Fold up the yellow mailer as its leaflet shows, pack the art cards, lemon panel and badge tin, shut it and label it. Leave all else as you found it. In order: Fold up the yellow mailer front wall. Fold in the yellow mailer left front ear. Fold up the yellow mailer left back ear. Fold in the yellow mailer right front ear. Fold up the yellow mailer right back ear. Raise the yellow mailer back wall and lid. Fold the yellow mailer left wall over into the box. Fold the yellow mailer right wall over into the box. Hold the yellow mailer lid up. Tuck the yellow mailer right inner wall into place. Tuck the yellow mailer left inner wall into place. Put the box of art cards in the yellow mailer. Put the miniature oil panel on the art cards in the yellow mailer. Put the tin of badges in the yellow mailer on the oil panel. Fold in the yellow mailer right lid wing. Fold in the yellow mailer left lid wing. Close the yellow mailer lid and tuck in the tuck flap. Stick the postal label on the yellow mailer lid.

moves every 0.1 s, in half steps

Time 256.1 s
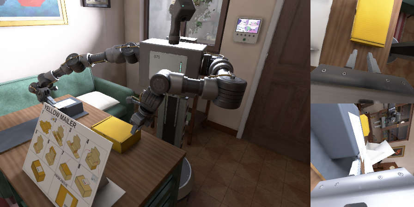C527 R350639495578521441516402487012e366592553 L480629422465591524557500582030e559562403

hold
R489510500500498500497
hold
hold
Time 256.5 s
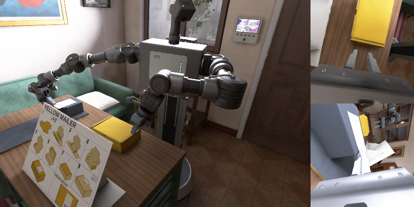C527 R350639495578520441516402488002e366592552 L480629422465591524557500582030e559562403

R489514500500498500497
hold
R489516500
R485512493
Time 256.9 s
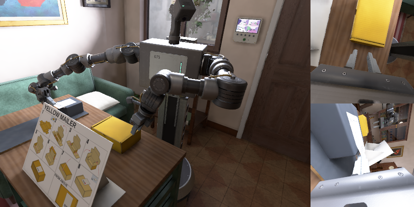C527 R350638495578519441515402488000e366592552 L480629422465591524557500582030e559562403

R479502488
R475486483
R474472481
R478462485
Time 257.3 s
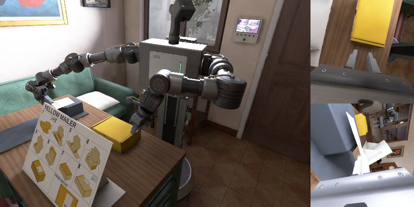C527 R348634492578520441516402488000e365590551 L479629422465591524557500582030e559562403

R480460490
R483478495e491446512
hold
hold
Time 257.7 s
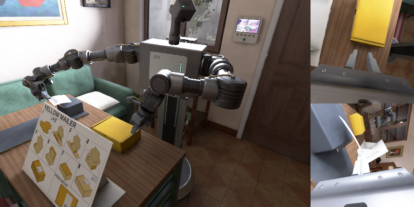C527 R347627491578521441516402488000e364585552 L480629422465591524557500582030e559563403

hold
hold
hold
R491508499
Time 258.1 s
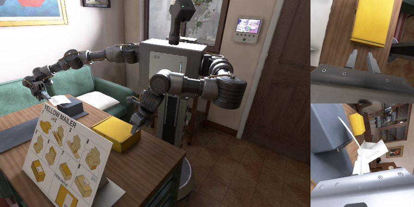C527 R347627491578520441516402488000e365585552 L480629422465591524557500582030e559562403

hold
hold
hold
R497470497
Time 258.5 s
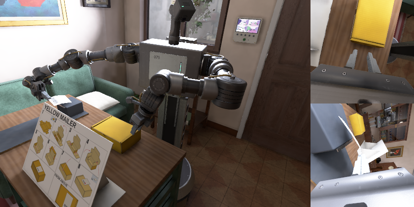C527 R347627491578520441516402488000e364585552 L480629422465591524557500582030e559562403

R509438488
R543450472500498500500
R579482453499498498500
R595500443
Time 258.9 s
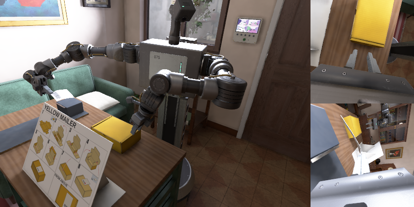C527 R357616485579521442517402488000e365574565 L480629422465591524557500582030e559562403

R598506442496500495500
R600506441494500494500
R605504442496498495500 L496502506
R605504442497498497500 L488504519497500497500
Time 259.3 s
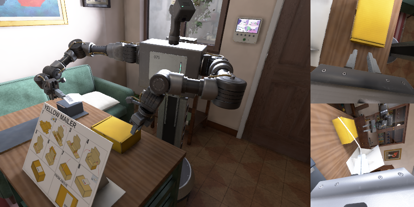C527 R377615475580518442514402490000e366572570 L480629422465591524557500582030e559562403

R605508442497498497500 L478508533495500493500
R603516445 L470510540495500491500
R602526445 L468510541495500491500
R600530446499500498500 L470510540495500491500
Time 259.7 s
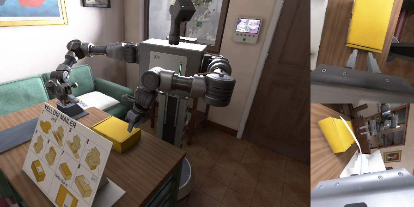C527 R400617463581516443513401491000e365573565 L475631428469593521557500582030e549562405

R603530445 L472508540495500491500
R603530445499498498500 L471508538493500492500e491484505
R604532446497498499500 L470508540493500492500e495474504
R599534450 L470508540495500491500e493482505
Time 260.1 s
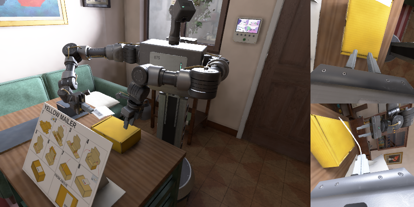C527 R422622451581514444512401492000e363576550 L469632436475595517557500582030e537557411

R588536454499500498500 L464510542495500493500e489496506
R559544469499500498500 L432518560496500495500
R527550486 L405520574
R505550496 L426514556
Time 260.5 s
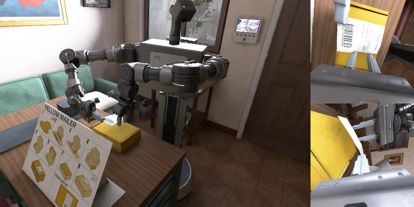C527 R438630442582513444511401493000e364582538 L457636449480597514557500582030e520558421

R504546499 L464504525
R502534499 L494502502
R503524497
hold
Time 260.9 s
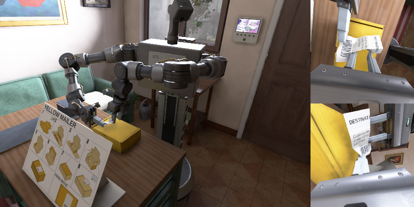C527 R438637443582512444510401493000e365586534 L452636453479597514557500582030e517558423

hold
hold
hold
R498492505 L511498494
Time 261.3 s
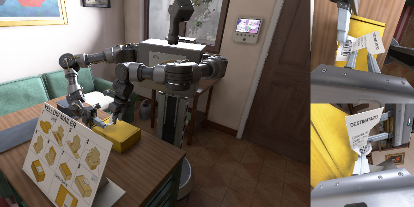C527 R439637441581513443511401492000e365587533 L453636451479597515557500582030e518559422

R495480510 L521496488
R492476513 L524494485
R492476513 L524492485
R494474508 L527490480
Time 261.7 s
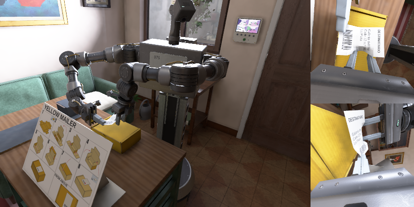C527 R439632442581513443511401493000e364584537 L458635448479597515557500582030e523558419

R499476504 L529490475
R499476504 L531488474
R499476503 L527488480
L516494490
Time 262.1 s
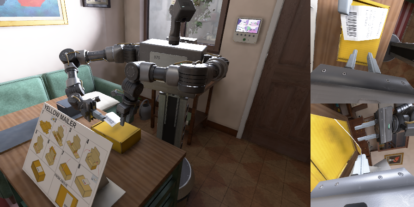C527 R439627442581513443511401492000e364581539 L465632442479597514557500582030e529556415

R495498504
hold
hold
hold
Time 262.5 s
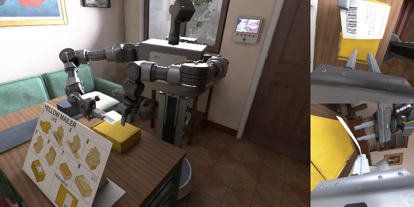C527 R439626442581513443511401493000e364581540 L466632442479597514557500582030e530556414

hold
L498500501
hold
hold
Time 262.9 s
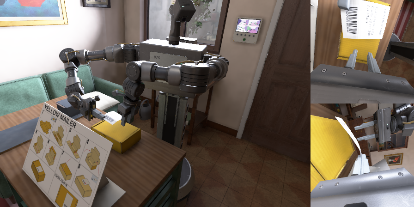C527 R439626442581513444511401493000e364581539 L466632442479597514557500582030e530556414

hold
L498500501
hold
R497508503500506500500
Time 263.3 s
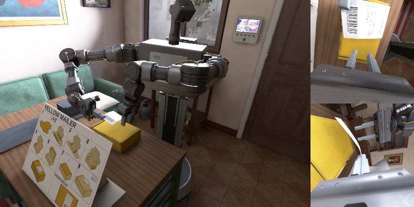C527 R439626442581513444511401493000e364581539 L466632441479597514557500582030e530556414

R494518506500516500500e505504465
R492526507500522500500
R490530508503524501500 L497502503
R492532507503520501500
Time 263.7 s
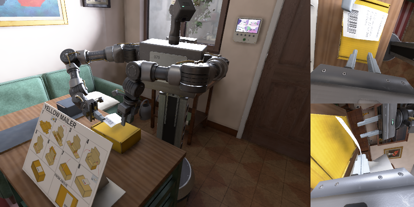C527 R438630443573514433510401491000e364583542 L466632441479597514557500582030e530555414

R495532504500510500500
R498532501
R498530501
R498526501
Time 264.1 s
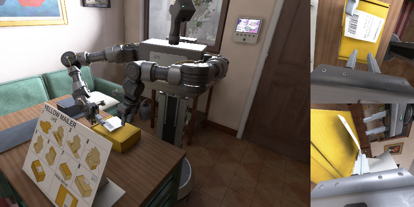C527 R438636443570514430510401490000e365586541 L466632441479597514557500582030e530555414

R498520501
R498514501
hold
hold
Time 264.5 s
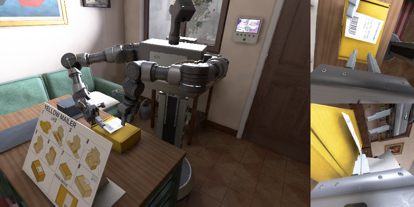C527 R438638443570514430510401490000e365588540 L466632441479597514557500582030e530555414

hold
L469506526500498500500
L438510547e487506507
L426514556
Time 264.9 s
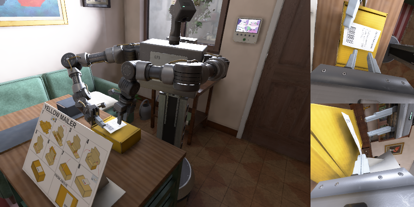C527 R438638443570514430510401490000e365588540 L458633447479597514556500583030e524556418

R495504504500500500513 L432516549500500500500
L451522534
L471528519
L487532507
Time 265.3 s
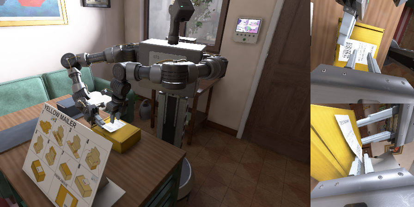C527 R437638443569514429510401490013e365588540 L449638454479597515557500582030e514559425

L496532501
L499526498
L499522498
L498518501
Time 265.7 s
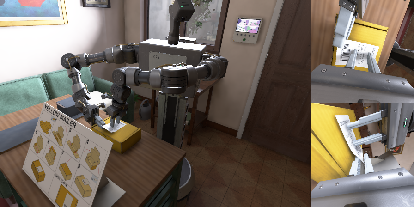C527 R438639443570515430511401490013e365588539 L449643453478596515556500583030e514563425

R494502506 L497514503
R480502509499500498500
R464502513
R454500514 L498512505
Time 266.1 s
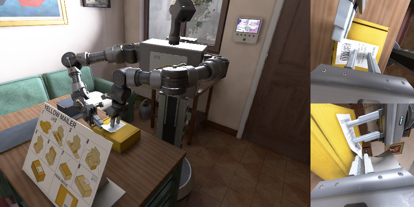C527 R434638444570514430510401490013e365587542 L449643453478596515556500583030e514563426

R459498516500500500527
R459484527506500506500 L498512505
R453466540513500512500
R450456549515500514500
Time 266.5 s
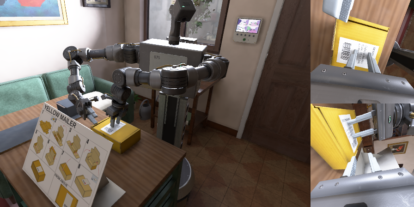C527 R426634449568521430515402485036e364580553 L449643453478596515556500583030e514563426

R450456549515500514500
R451458547516498516500
R452460544515498514500
R468476528510500509500
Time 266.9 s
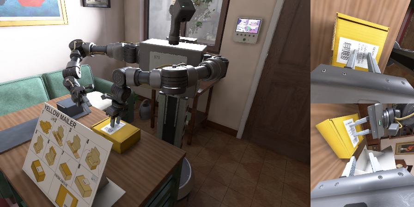C527 R416624459565535433525406475040e366573571 L449643453479597515556500583030e514563426

hold
R497504499
hold
hold
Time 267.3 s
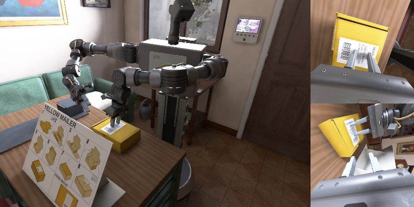C527 R415623461565538434526407473040e367572572 L449643454479597515556500583030e514563425

R498504501
R496504499
hold
hold
hold
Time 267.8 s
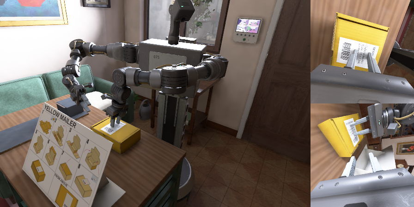C527 R415623460565538434526407473040e367572572 L449643454479597515556500583030e514563425

L497502503
L494494502
L485486488
L478486474
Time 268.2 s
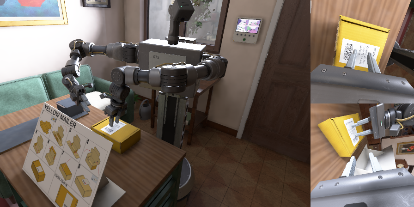C527 R415623460565538434526407473040e367572572 L447641452479597515556500583030e514562425

L476498468
L478512467
L486518479
L493516492
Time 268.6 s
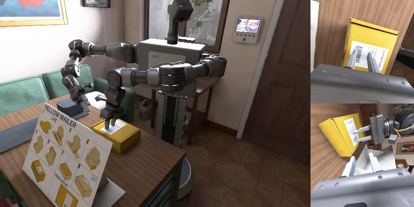C527 R414623461565537434526407473040e366572571 L444642447479597515557500582030e513563426

R502504499 L499516498
L502514499
L502512499
hold
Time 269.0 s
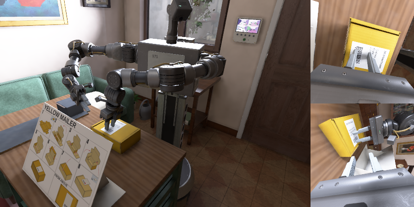C527 R415623461565537434526407473040e366572569 L444643447479597515556500583030e514564425

hold
hold
L502506499
L503496497500500500540
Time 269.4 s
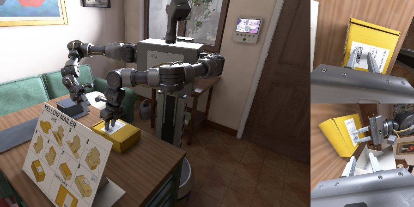C527 R415623461565537434526407473040e366572568 L444643447479597515556500583030e515564424

L511466494
L521438488501500504500e539450473
L549440470504500505500
L577460454506500506500
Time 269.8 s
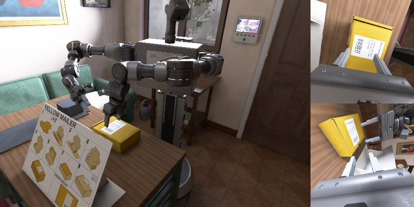C527 R414623461565537434526407473040e365572567 L451632442476596516556500583070e523558419

L591474445507500508500
L593478444508500510500
L593478444508500510500
L590478447505500509500e617488465
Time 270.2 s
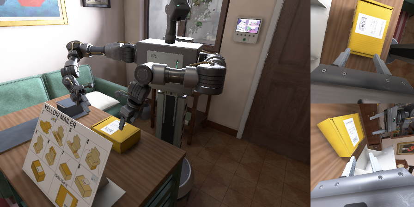C527 R415623459565538434527407473040e365572566 L471627429469593521556500583070e548558406

L585478453505500509500
L576476463505500507500
L542484485503502503500
L504490511
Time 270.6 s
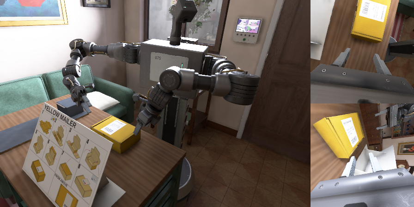C527 R417623457564539434527408472040e366572571 L486624419464590525556500583070e566556402

hold
hold
hold
R506502492
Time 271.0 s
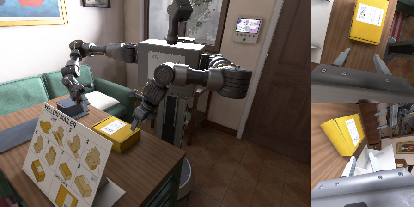C527 R414623462565537433526407474040e367572572 L483622424466591524557500582070e565556402

L512506487
L512508485
L511508488
L506506494
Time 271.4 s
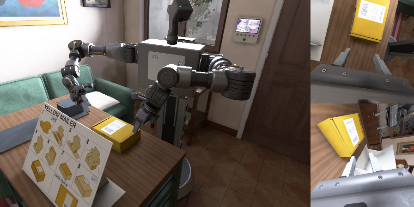C527 R415623459565538434526407473040e366572570 L486624420465590525557500582070e568557402

hold
hold
hold
hold
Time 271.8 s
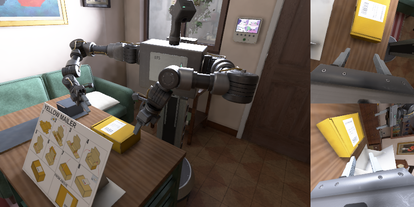C527 R415623460565538434526407473040e367572572 L486624420465590524557500582070e566556402

hold
hold
hold
hold
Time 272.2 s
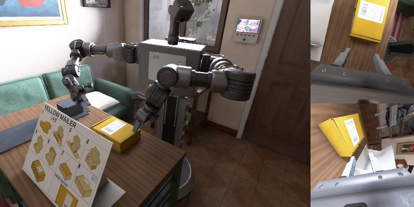C527 R415623461565537433526407473040e367572572 L485623421465591524557500582070e566556402

hold
hold
hold
hold
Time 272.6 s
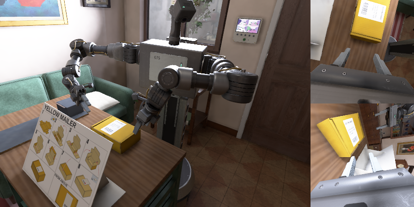C527 R415623460565538434527407473040e367572572 L486624420465590525557500582070e566556402

hold
hold
hold
hold
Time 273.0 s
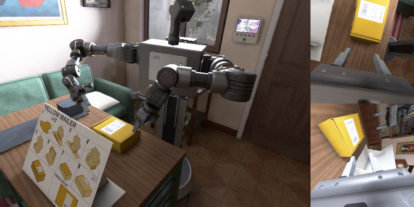C527 R415623460565538434526407473040e367572573 L485623421465591524557500582070e566556402

done
